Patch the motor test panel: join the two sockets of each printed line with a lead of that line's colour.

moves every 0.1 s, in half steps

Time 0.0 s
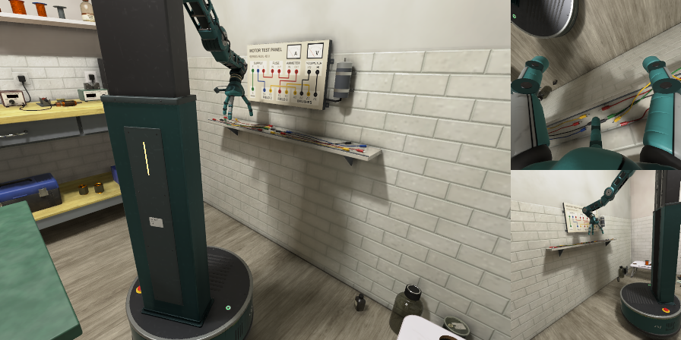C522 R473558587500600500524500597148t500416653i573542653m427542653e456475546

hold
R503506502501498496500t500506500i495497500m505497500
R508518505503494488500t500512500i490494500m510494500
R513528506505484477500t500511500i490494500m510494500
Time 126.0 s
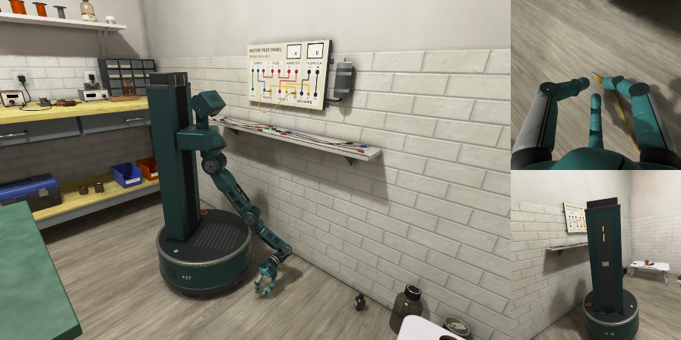C522 R505772507460585465564553556024t500480652i518510652m483510653e495685549

hold
R500500500
hold
hold
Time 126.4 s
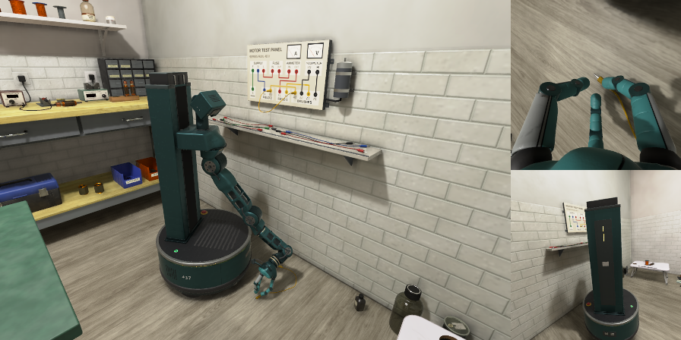C522 R505771507459585466565553554024t500480652i518510652m483510653e496685548

hold
R500510500e494514501
R500526500e494530501
R500536500e497540501
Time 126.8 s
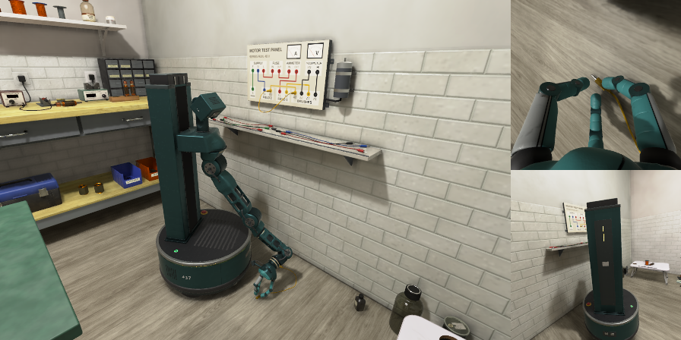C522 R505775507459585466565553554024t500480652i518510652m483510653e495688548

R503534499e498536499
R500522500e498524499
R500508500
R499504502501500498500
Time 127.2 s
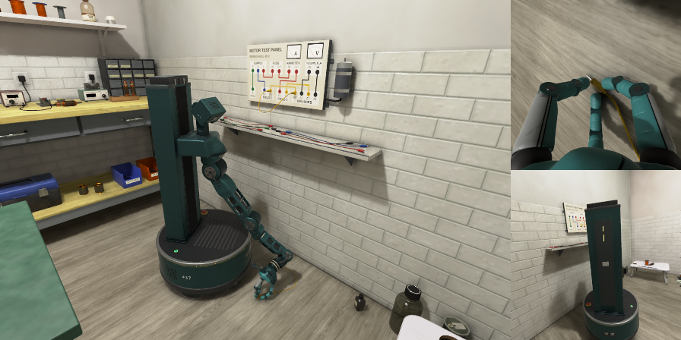C522 R505778507459585466565553554022t500480652i517510652m484509652e495693548

Rm498501500
hold
Ri502501501m497502501
R497504501t500505500i498499501m502499501
R497508501i497499501
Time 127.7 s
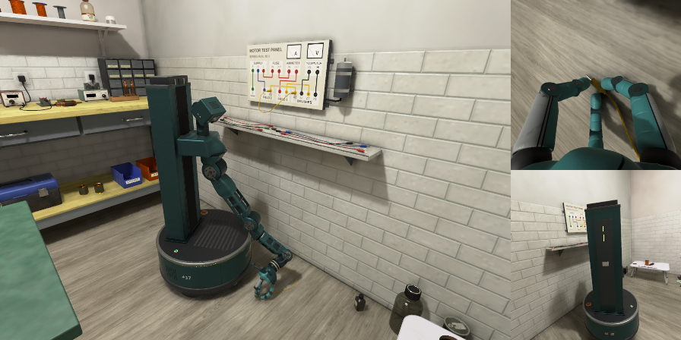C522 R505779507460585466565553554019t500482652i515509652m485509652e494693549

R496508502502500501500t500505500i497498501m503498501
R496508502t500504500i497498501m503498501
Rt500502499i498499499m502499499
Rt500507496i492495495m508495495
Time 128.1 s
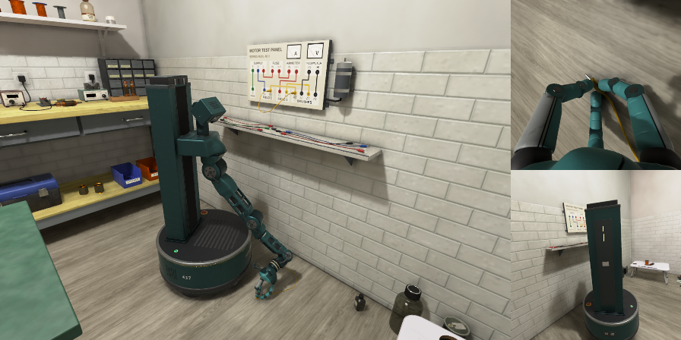C522 R505779507459585466565553554010t500487652i512507651m488507651e497691548

Rt500511494i486492491m514492491
Rt500510495i486492491m514492491
Rt500507496i485491490m515491490
Rt500501499i490494494m510494494
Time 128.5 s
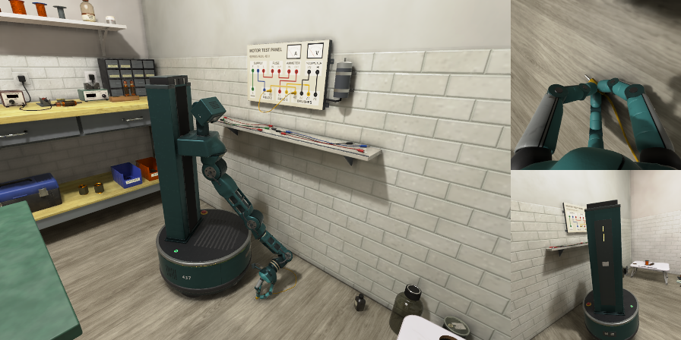C522 R505779507459585466565553554004t500494648i510506650m489506650e497691548

Rt500496503i495498498m505497498
Rt500494503i496499498m504498498
hold
R496504499t500497501i496499498m504498498
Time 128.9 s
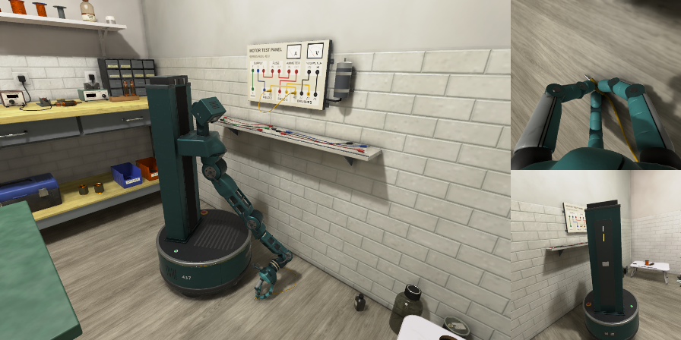C522 R505779507459585467565553554009t500488650i511507650m488507650e497691548

Rt500501499i496498498
Rt500503499i495497498m505497498
Rt500503499i494496497m506496497
R497500501t500503499i492496496m507496496e492502502
R497490501m508496496e492492502
R497474501e492476502
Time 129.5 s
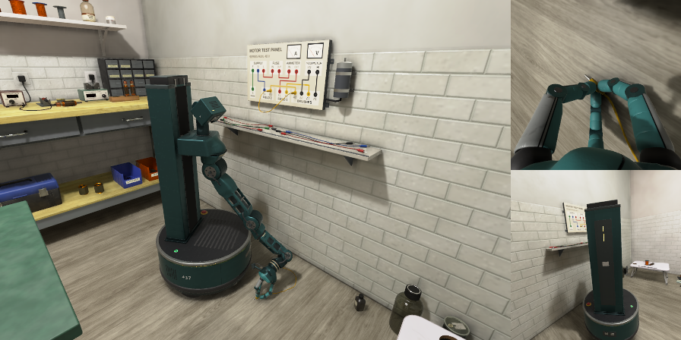C522 R505778507459585467565553555006t500492649i511506650m489507650e496691548

R498456499t500501499i491495495m509495495e477478506
R497448501t500502499i490494495m510494495e466482509
R497450501t500503498i489494494m511494494e477474506
R500456500t500502499e494462501
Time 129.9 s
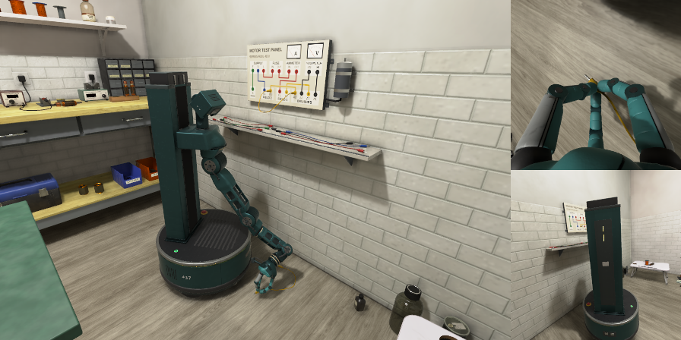C522 R505770507459585467565553555004t500493648i511506650m489506650e491686549

R500462500e503458499
R500462500e503458499
R500460500e500460500
R500460500e500460500
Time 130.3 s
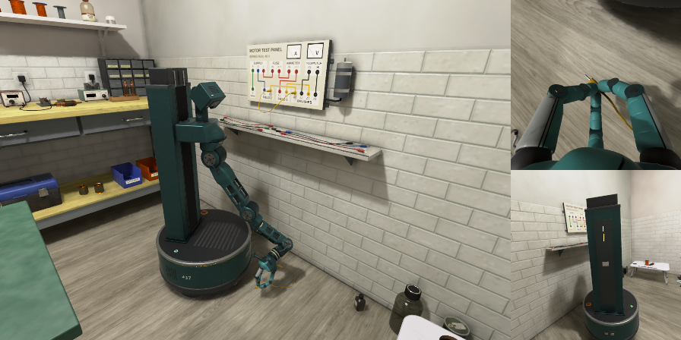C522 R505760507459585467565553555004t500494647i511506650m489506650e491677549

R500462500e500460500
R500464500e504458498
R500474500e530438491
R500488500e535448490
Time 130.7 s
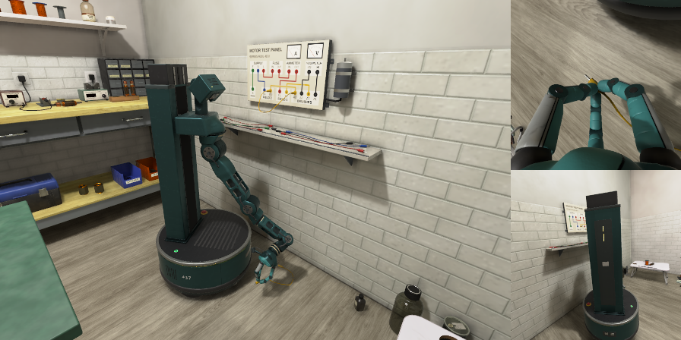C522 R505753507459585467565553555004t500494647i511506650m489506650e494667548

Re518478495
Re500500500
hold
hold
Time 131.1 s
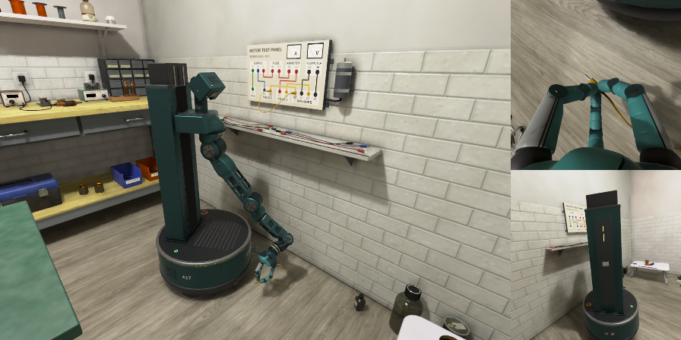C522 R505752507459585467565553555004t500494647i511506650m489506650e496664548

hold
hold
hold
hold
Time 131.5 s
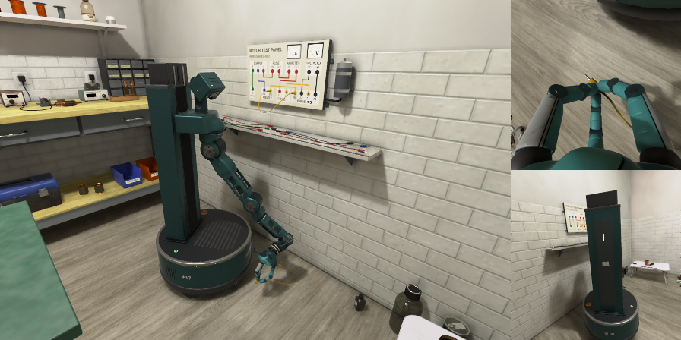C522 R505752507459585467565553555004t500494647i511506650m489506650e496664548

hold
Re500498500
R500496500e500496500
R500490500e499490502
R500482500e497482501
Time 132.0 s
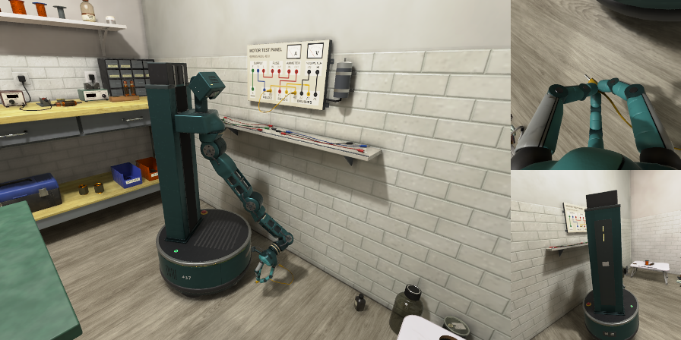C522 R505751507459585467565553555004t500494647i511506650m489506650e496663548

R500474500e500474500
R500468500e500468500
R500462500e494466501
R499458502e482472505
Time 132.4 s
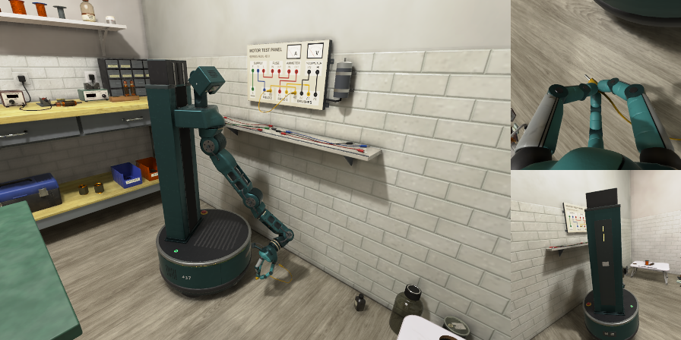C522 R505745507459585467565553555004t500494647i511506650m489506650e496657548

R499452502e471480507
R500450500e474478507
R500456500t500499500i491495495m509495495e489468502
R498462499t500497502i494496497m506496497e498460499
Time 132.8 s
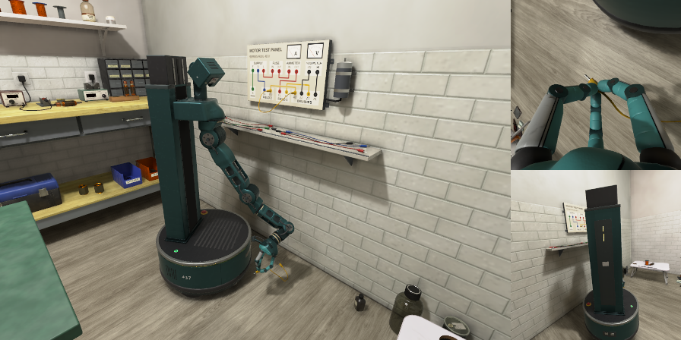C522 R505735507459585467565553555004t500494647i511506650m489506650e491652549

R498462499i494497497e501458498
R500460500e500458500
R500458500t500499500e497460501
R500460500e502458501
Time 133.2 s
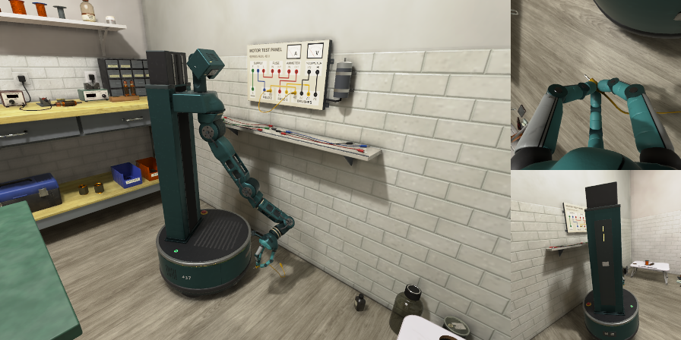C522 R505726507459585467565553555006t500492649i511506651m489507651e491643549

R500460500e500460500
R500460500e499460502
R499462502e500458500
R500462500e503456499
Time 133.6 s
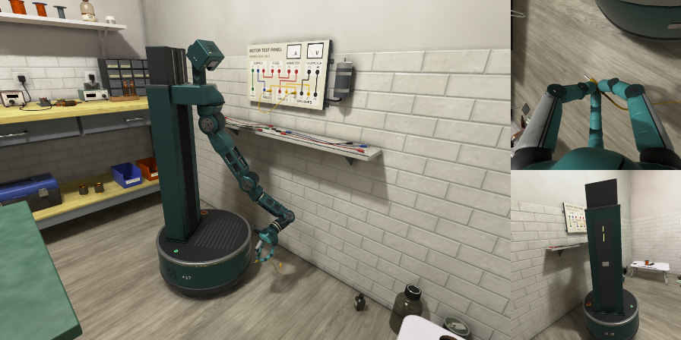C522 R505718507459585467565553555006t500491649i511506651m489507651e492635549

R500460500e503458499
R500456500e494462501
R500458500e494462501
R500460500e497462501
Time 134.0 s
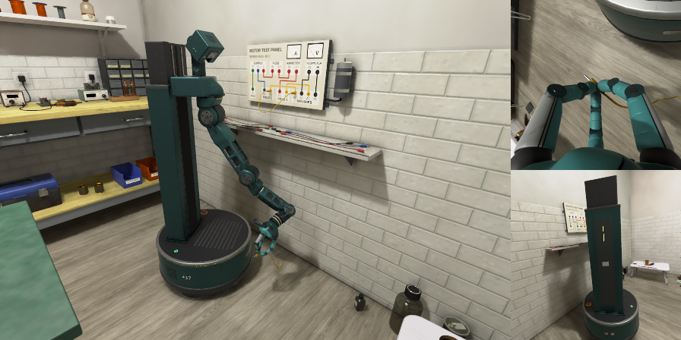C522 R505709507459585467565553555006t500491649i511506651m489507651e491626549

R500464500e506456499
R500462500e504456498
R500456500e496462502
R500456500e494462501
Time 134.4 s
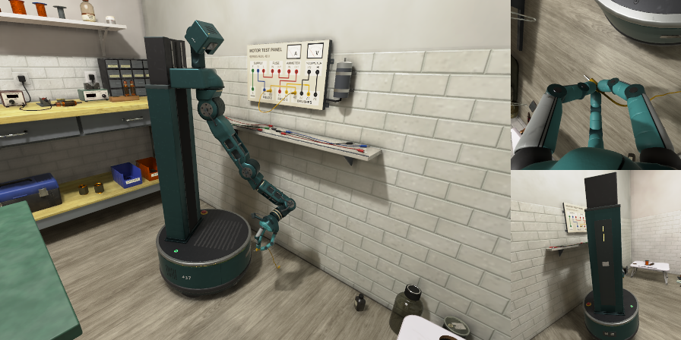C522 R505700507459585467565553555006t500491649i511506651m489507651e491618549

R500460500e500458500
R500462500e503458499
R500460500e500458500
R500460500e503456499
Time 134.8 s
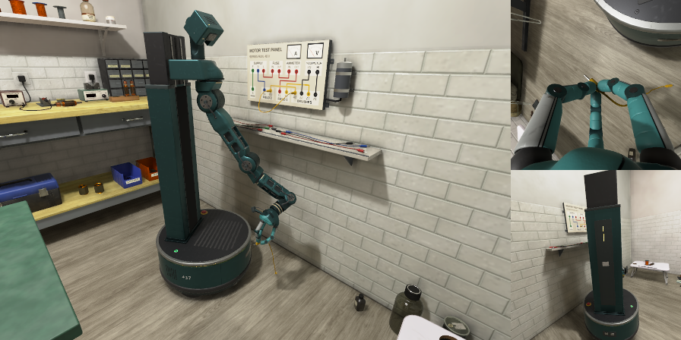C522 R505692507459585467565553555006t500491649i511506651m489507651e491609549

R500458500e500458500
R500460500e500458500
R500460500e497460501
R500462500e501458498
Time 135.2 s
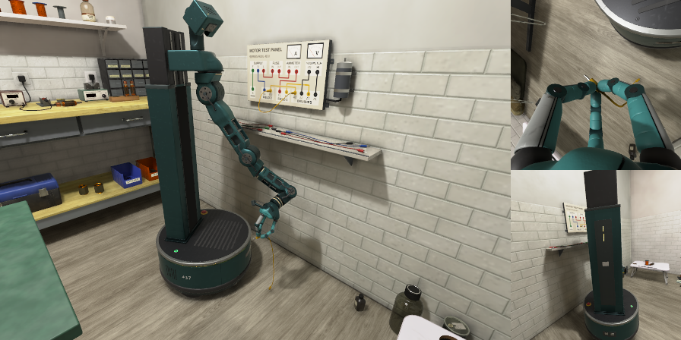C522 R505683507459585467565553555006t500491649i511506651m489507651e492600549

R500460500e500460500
R500460500e500460500
R500460500e500460500
R500460500e497460501
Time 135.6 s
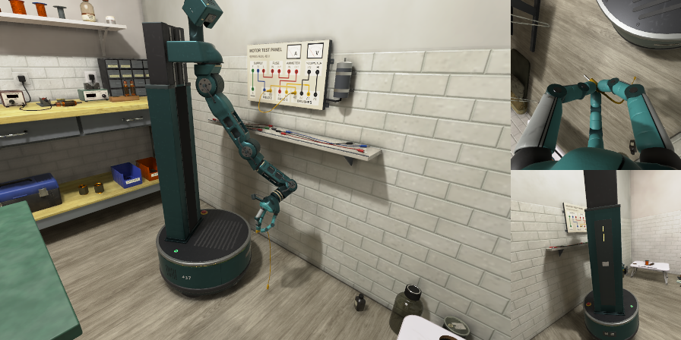C522 R505676507459585467565553555006t500491649i511506651m489507651e492591549

R500460500e497462501
R500460500e500460500
R500460500e500458500
R500460500e500458500
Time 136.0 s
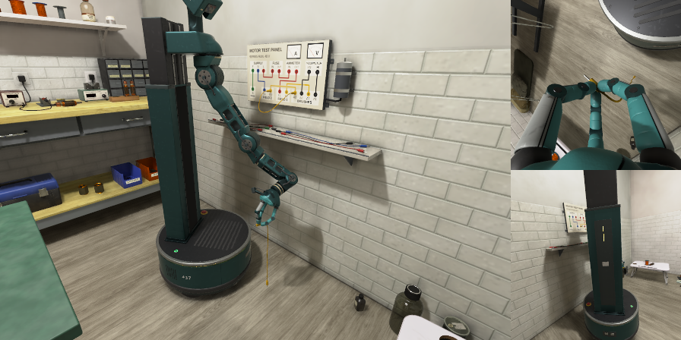C522 R505666507459585467565553555006t500491649i511506651m489507651e492583549

R500462500e501458498
R500464500e507456497
R500470500e520446494
R500476500e532442492
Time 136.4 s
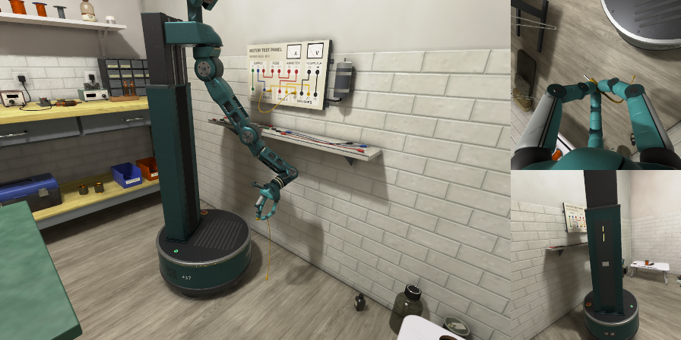C522 R505658507459585467565553555006t500491649i511506651m489507651e494573549

R502482501e520462494
Re506486499
R500498500e500498500
Re498500499
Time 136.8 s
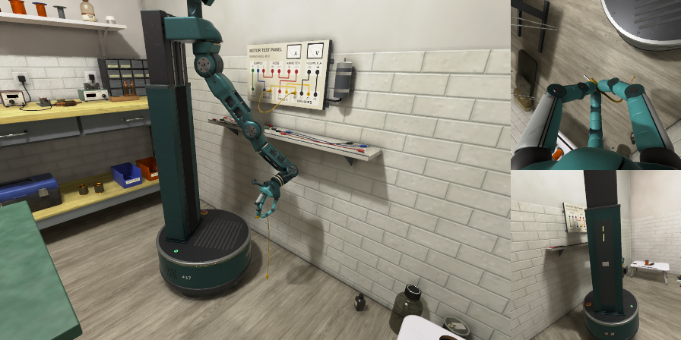C522 R505656507459585467565553555006t500491649i511506651m489507651e496568548

hold
hold
R501494496499496502500
R501488491498490503500
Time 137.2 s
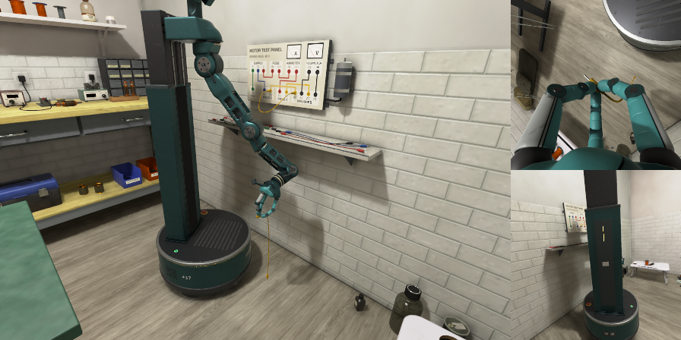C522 R505655506459585466564553556006t500491649i511506651m489507651e495569548

R499474483493484510500
R499458476490476520500
R498442470486468532500
R496430466483464541500
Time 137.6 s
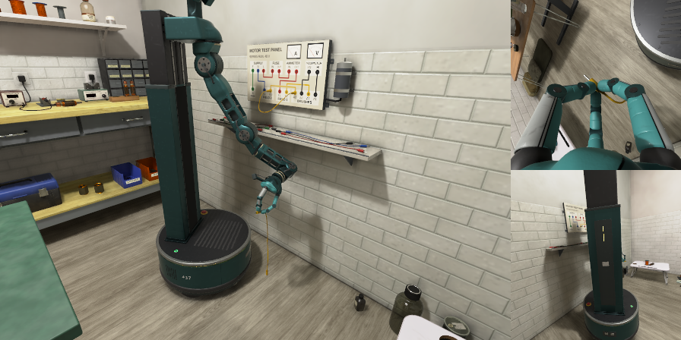C522 R504645500454574451542567561006t500491649i511506651m489507651e488574551

R495420468479466551500
R498416475477468554500
R498412484475472553500
R493408493473476549500
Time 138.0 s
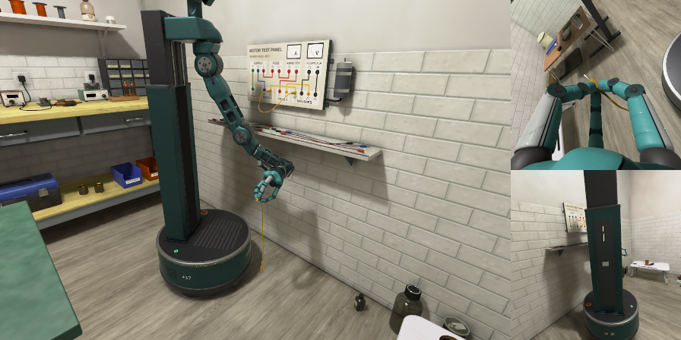C522 R503626495444544430499585553006t500491649i511506651m489507651e484576554

R489408502470482545500
R486410510470488542500
R487414516469492540500
R490424520471496534500
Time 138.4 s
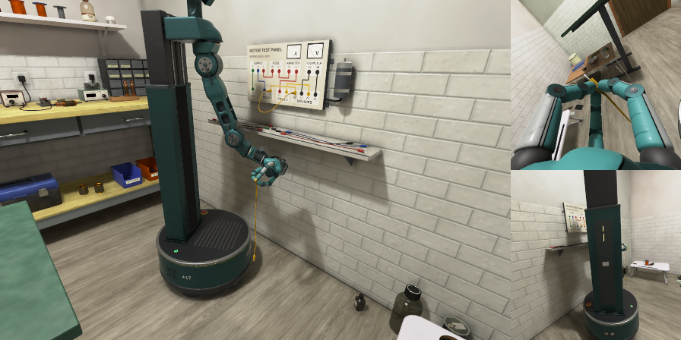C522 R501607497442510419469589533006t500491649i511506651m489507651e475580557

R490440520475498527500
R492456516482498520500
R496476509491500511500
R501492503495500504500
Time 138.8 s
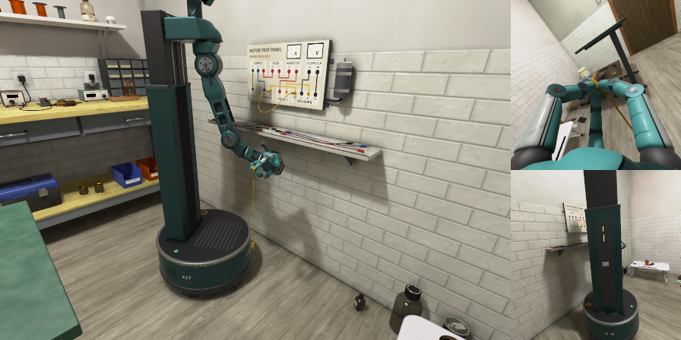C522 R499598500442495419459588524006t500491649i511506651m489507651e470582559

hold
hold
hold
hold
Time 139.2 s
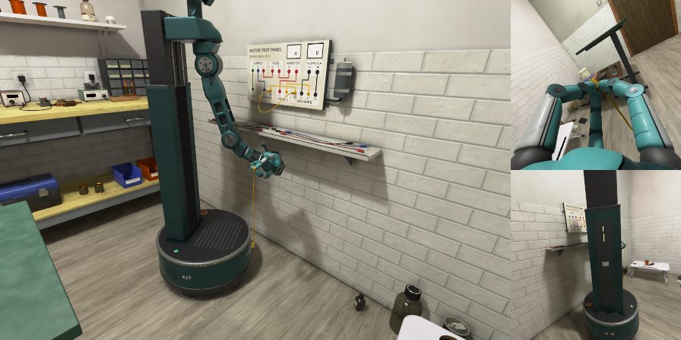C522 R500598500442494418459588523006t500491649i511506651m489507651e470582558

hold
hold
B500500497
B500500494
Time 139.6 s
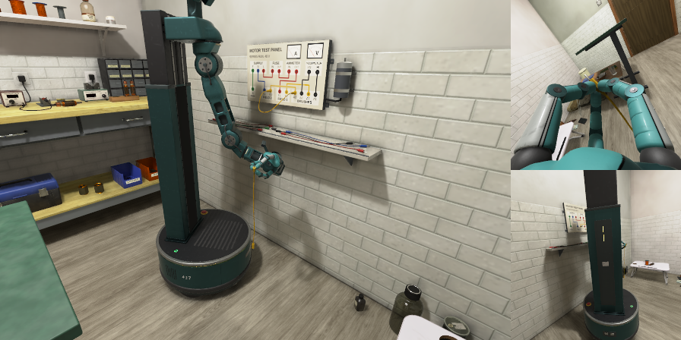C522 R500598500442494419459588523006t500491649i511506651m489507651e470582558

B500500491
B500500490
B500500488
B500500486
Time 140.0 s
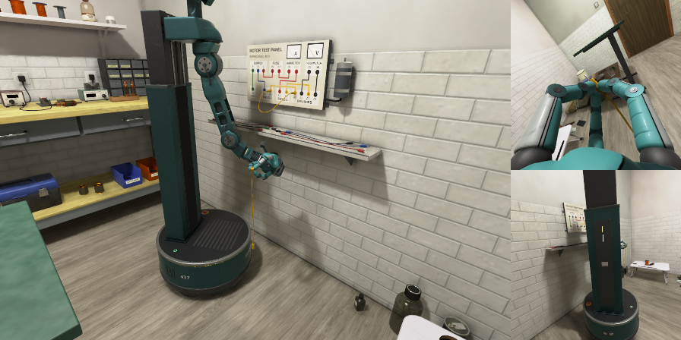C522 R497598497440494421460588524006t500491649i511506651m489507651e470582557

B500500484
B500500483
B500500483
B500500483
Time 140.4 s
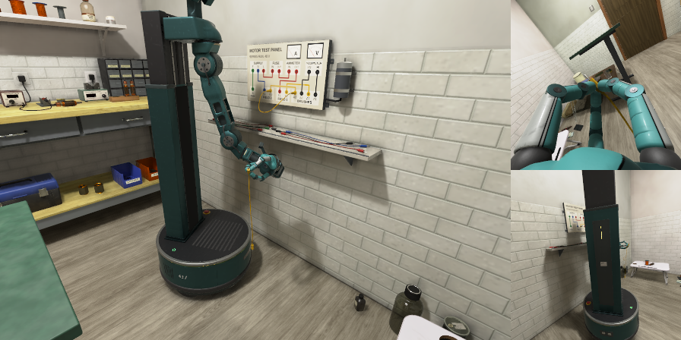C522 R494598494436494423461588526006t500491649i511506651m489507651e469582555

B500500483
B500500484
B500500485
B500500487
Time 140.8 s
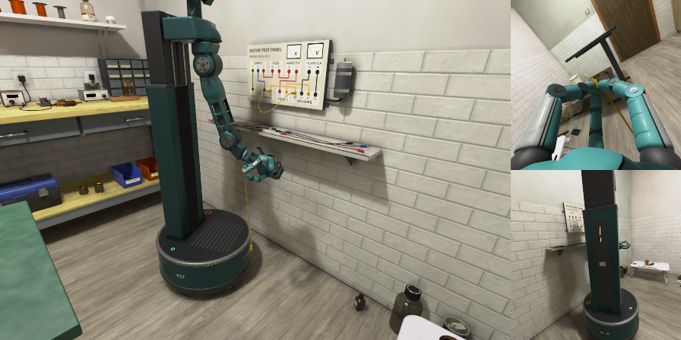C522 R490598491432494427462588528006t500491649i511506651m489507651e469582553

B500500489
B500500491
B500500493
B500500496
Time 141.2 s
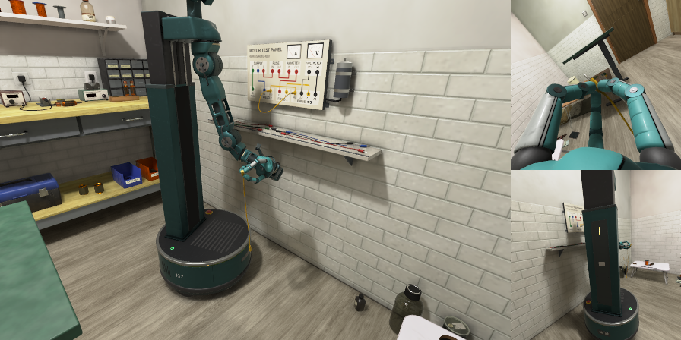C522 R488598489430494428463588529006t500491649i511506651m489507651e469582552

hold
B500500498
B500500496
B500500493
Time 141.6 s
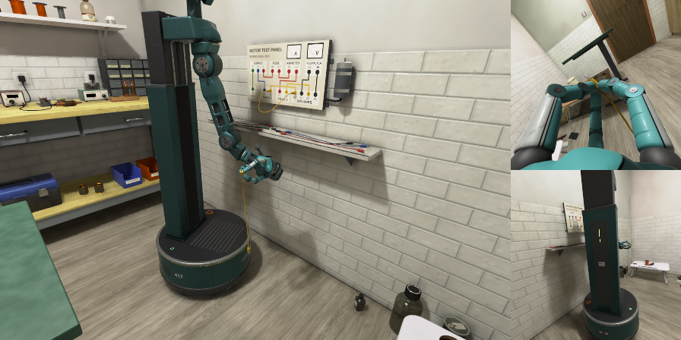C522 R488598489430494429463588530006t500491649i511506651m489507651e468582551

B500500491
B500500488
B500500486
B500500485
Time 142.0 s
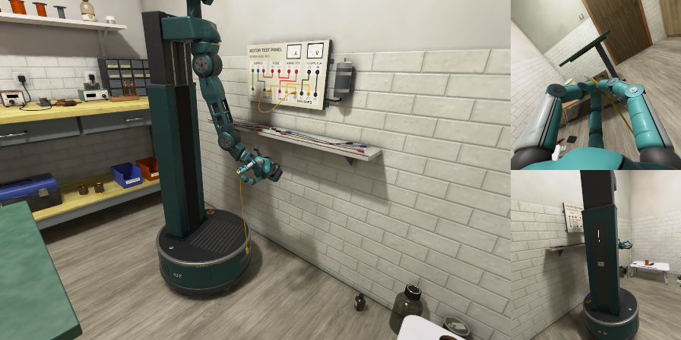C522 R485598487428494431464588531006t500491649i511506651m489507651e468582550

B500500484
B500500483
B500500483
B500500484
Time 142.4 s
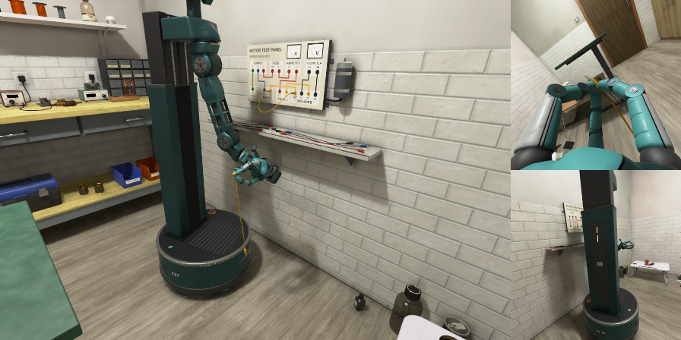C522 R481598484424494435466588533006t500491649i511506651m489507651e467582548

B500500484
B500500485
B500500487
B500500489
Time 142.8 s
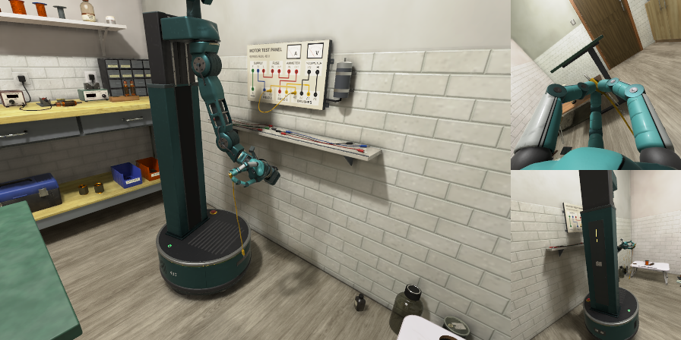C522 R478598482421494439467588534006t500491649i511506651m489507651e466582546

B500500491
B500500493
B500500496
hold
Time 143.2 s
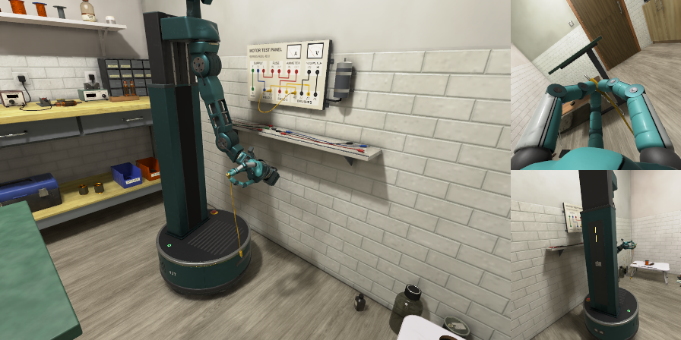C522 R476598481420494440468588535006t500491649i511506651m489507651e466582545

B500500498
B500500496
B500500493
B500500490
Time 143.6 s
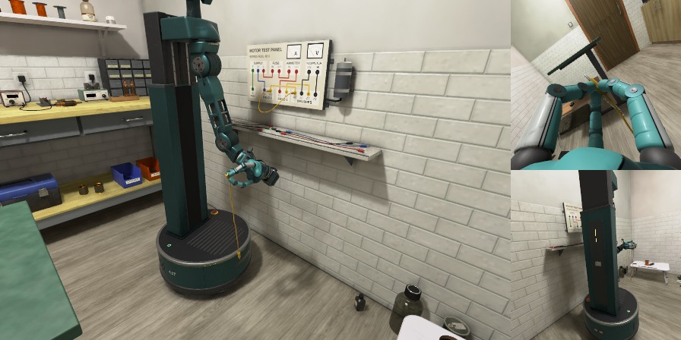C522 R475598480419494441468588535006t500491649i511506651m489507651e466582545

B500500488
B500500486
B500500485
B500500483
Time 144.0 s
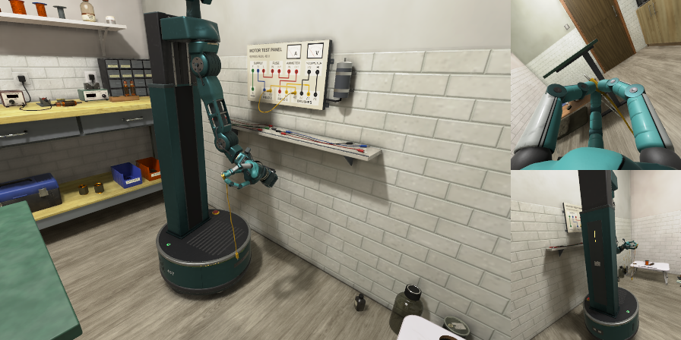C522 R472598478417494444470588536006t500491649i511506651m489507651e465582544

B500500483
B500500483
B500500483
B500500484
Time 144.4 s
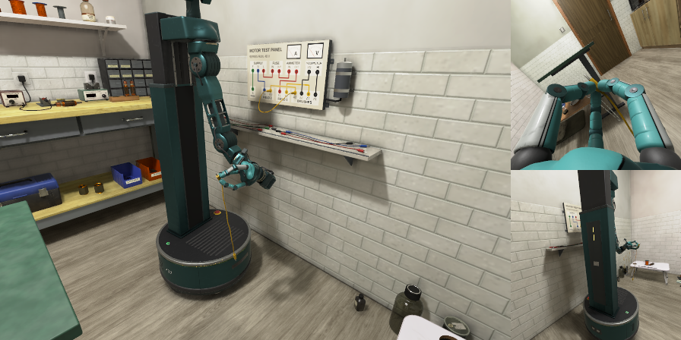C522 R467598476414494449472588538006t500491649i511506651m489507651e464582542

B500500485
B500500487
B500500489
B500500492
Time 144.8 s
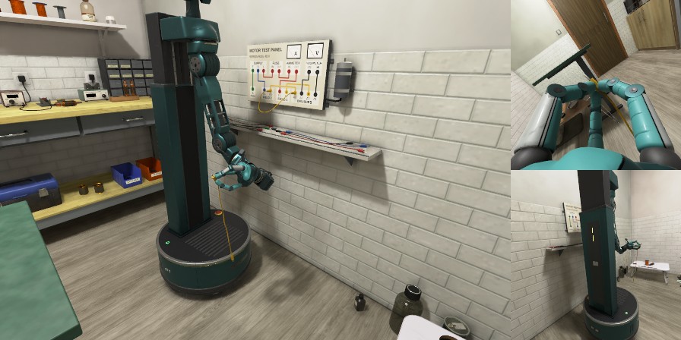C522 R463598475412494452473588539006t500491649i511506651m489507651e463582540

B500500494
hold
B500500498
B500500498
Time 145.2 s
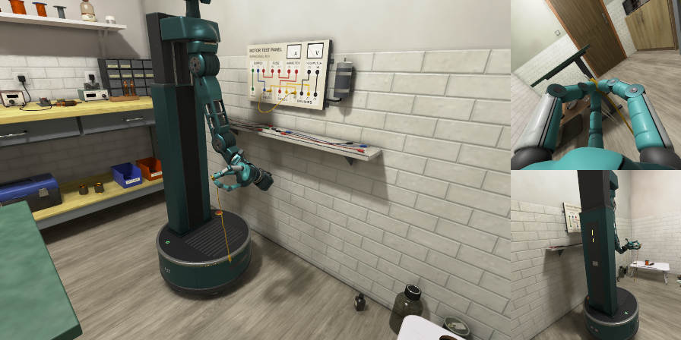C522 R462598474412494453474588539006t500491649i511506651m489507651e462582540

B500500495
B500500492
B500500490
B500500488
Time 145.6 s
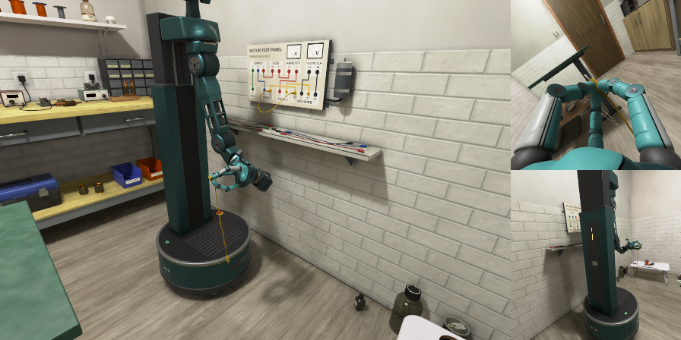C522 R460598473411494455474588540006t500491649i511506651m489507651e462582539

B500500486
B500500484
B500500483
B500500483
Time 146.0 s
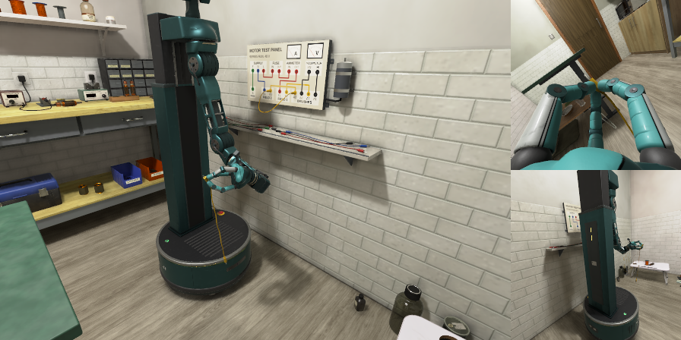C522 R456598472409494459476588541006t500491649i511506651m489507651e461582537

B500500483
B500500484
B500500484
B500500486
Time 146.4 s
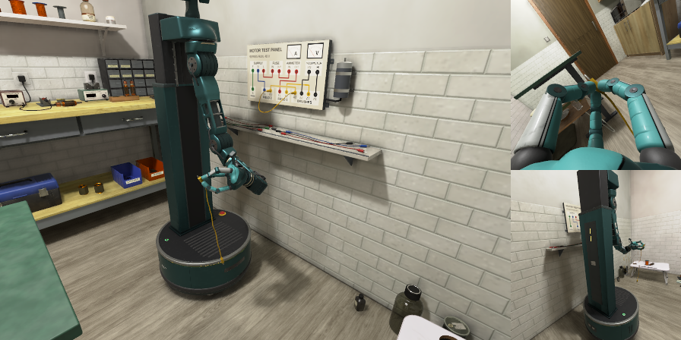C522 R452598471407494463478588542006t500491649i511506651m489507651e459582536

B500500487
B500500490
B500500492
B500500494
